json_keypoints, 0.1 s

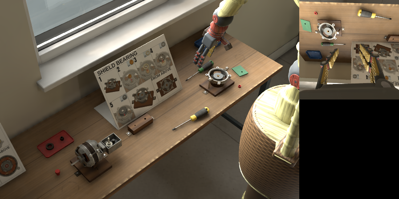R 526 -153 259, 27 -7 -96, 10 99 -4, 74. Base. Camera -206 1173 1493, 44 -55 -71, -78 -62 0
{"arm": {"points": [493.7, -144.5, 374.2, 521.2, -199.5, 261.0, 530.8, -106.3, 256.9]}, "base": [0.0, 0.0, 0.000]}

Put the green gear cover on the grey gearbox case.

{"arm": {"points": [484.5, -197.2, 363.0, 507.4, -256.3, 250.8, 522.5, -164.0, 244.4]}}
